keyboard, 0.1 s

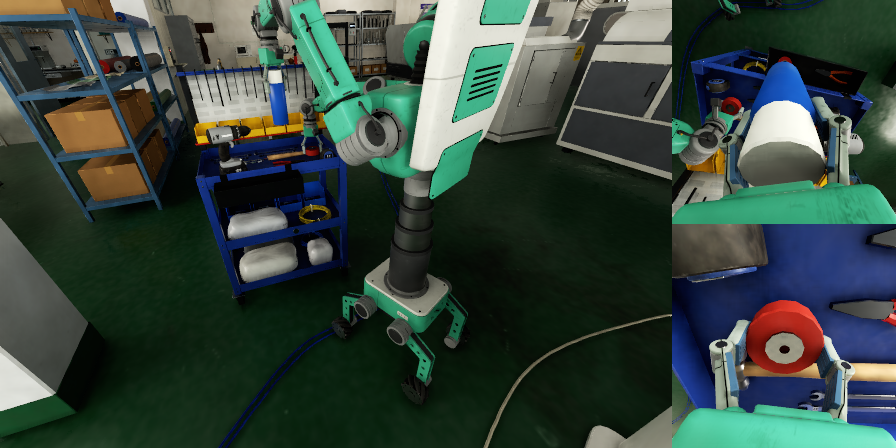R -141 496 1432, 0 100 0, -99 0 -16, 71. L -235 160 1172, 0 100 0, -71 0 -70, 59. Base. Camera 555, -2 56 83, 100 3 0

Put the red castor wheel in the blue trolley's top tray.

R> f8 x9 L> x10
